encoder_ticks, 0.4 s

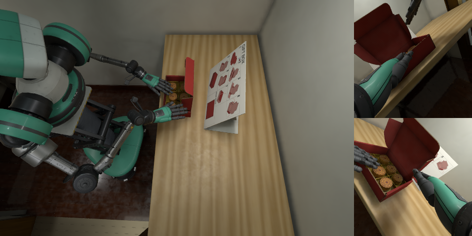R joints 50 25 -56 107 27 -65 29, 520 42 887, 18 12 -98, 80 55 22, 27, tips 56 104 74, 31 141 100, 4 150 107, -18 145 98, -40 123 85. L joints -26 29 8 127 40 -35 -9, 410 238 782, 34 -17 -93, -90 24 -37, 29, tips 55 -104 75, 27 -143 97, 4 -154 102, -18 -147 95, -40 -123 85. Torso joints 242. Base. Camera 658 -323 1758, -10 39 -92, 98 17 -3
2612,2327,1414,3271,2350,1308,2383,27,56,104,74,31,141,100,4,150,107,-18,145,98,-40,123,85,1752,2373,2134,3496,2504,1650,1946,29,55,-104,75,27,-143,97,4,-154,102,-18,-147,95,-40,-123,85,242,0,0,2048

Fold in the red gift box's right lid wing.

2613,2352,1424,3263,2395,1331,2344,27,56,104,74,27,143,98,4,153,102,-18,145,97,-40,123,85,1756,2377,2131,3482,2517,1642,1949,30,55,-104,75,27,-144,96,4,-155,101,-18,-150,89,-40,-122,86,241,0,0,2048
